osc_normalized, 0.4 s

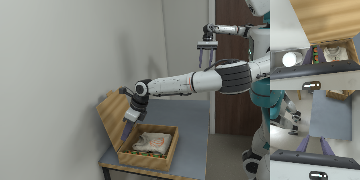R 382 -284 242, 7 43 -90, 100 1 8, 50. L 645 449 134, 47 2 -88, 5 -100 0, 18. Base. Camera 244 1075 609, 43 -84 -34, -90 -40 -14

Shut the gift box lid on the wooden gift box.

[0.000, 0.000, 0.000, 0.000, 0.000, 0.000, 0.22, 0.003, -0.026, 0.086, 0.001, -0.015, 0.000, 0.59, 0.002, 0.000, 0.000]
